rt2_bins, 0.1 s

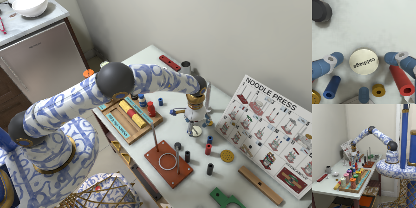R 578 -211 51, -1 -1 -100, 90 43 -1, 70, tips 0 -43 147, 37 21 147, -37 21 147. Base. Camera 167 -579 878, 34 54 -77, 77 -63 -10

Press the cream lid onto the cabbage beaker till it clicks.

0 128 128 128 128 128 128 130 128 128 128 128 128 128 128 128 128 128 128 128
